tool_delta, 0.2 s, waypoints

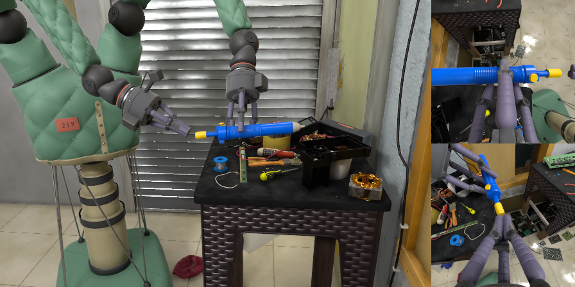R -80 296 843, 85 46 -26, -8 -37 -93, 2. L 53 302 842, -7 74 -67, -90 -33 -27, 41. Camera 495, -1 37 93, 100 3 0

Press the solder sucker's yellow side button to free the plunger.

R543501504500500500499 L500500500500500500490
